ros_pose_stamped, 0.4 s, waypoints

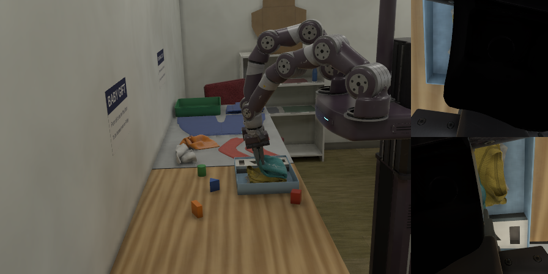R 357 -278 120, -14 4 -99, 99 1 -14, 7. L 354 -170 122, -14 -4 -99, -99 0 14, 7. Base. Camera 521 1456 734, 3 -96 -29, -100 -2 -5
right_pose: {position: {x: 0.3570, y: -0.2778, z: 0.1201}, orientation: {x: -0.704, y: -0.706, z: 0.036, w: 0.065}}
right_gripper: {position: 0.0065}
left_pose: {position: {x: 0.3536, y: -0.1704, z: 0.1218}, orientation: {x: 0.706, y: -0.704, z: -0.038, w: 0.064}}
left_gripper: {position: 0.0073}
base: {forward: 0.0000, left: 0.0000, turn_left: 0.000}

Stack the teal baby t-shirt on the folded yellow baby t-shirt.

right_pose: {position: {x: 0.3705, y: -0.2779, z: 0.0951}, orientation: {x: -0.704, y: -0.705, z: 0.046, w: 0.070}}
right_gripper: {position: 0.0072}
left_pose: {position: {x: 0.3681, y: -0.1704, z: 0.0975}, orientation: {x: 0.703, y: -0.706, z: -0.044, w: 0.073}}
left_gripper: {position: 0.0076}
